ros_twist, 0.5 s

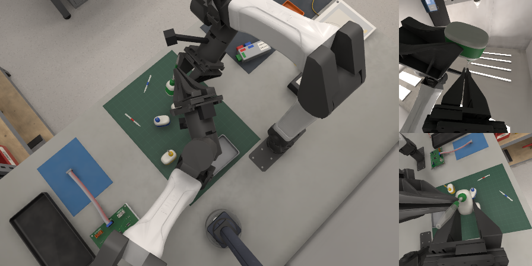R 347 -156 988, -2 71 -70, 99 -8 -11, 29. L 343 -158 1052, 85 -43 30, 31 88 37, 4. Camera 125 -22 1556, 16 -15 -97, -68 -73 0

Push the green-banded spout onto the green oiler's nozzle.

right_twist: {linear: {x: 0.001, y: 0.001, z: 0.001}, angular: {x: 0.00, y: 0.00, z: 0.00}}
right_gripper: {position: 0.027}
left_twist: {linear: {x: 0.000, y: 0.007, z: -0.010}, angular: {x: -0.04, y: 0.01, z: 0.01}}
left_gripper: {position: 0.000}
